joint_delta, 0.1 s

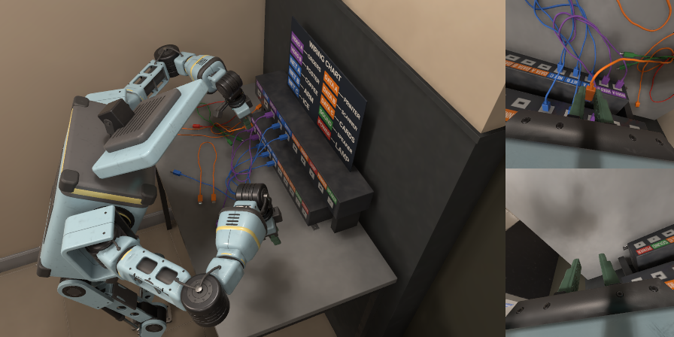R joints 128 47 -92 114 84 -85 68, 516 -203 193, 35 1 -94, 1 100 1, 34. L joints 119 62 -84 116 81 -91 70, 499 313 175, 30 5 -95, -29 96 -4, 16. Torso joints 430. Base. Camera 320 -1017 1388, 10 67 -74, 99 -14 1

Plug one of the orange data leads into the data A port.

R499500500500500501500500 L512414482475500494552484 B500500500
